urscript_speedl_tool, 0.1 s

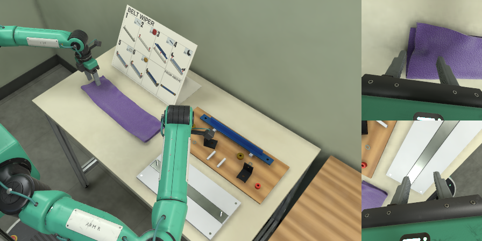R -14 965 606, 0 100 -1, 6 -1 -100, 46. L -413 1105 1109, 12 99 -12, 71 -17 -68, 60. Base. Camera 1131, -1 79 62, 100 1 0

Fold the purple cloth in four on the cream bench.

speedl(in_tool([0.000, 0.000, 0.000, 0.00, 0.00, 0.00]), a=5) # right
rq_move(149) # right
speedl(in_tool([-0.002, -0.014, 0.065, 0.00, 0.00, 0.00]), a=5) # left
rq_move(117) # left
set_base([0.000, 0.000, 0.00])
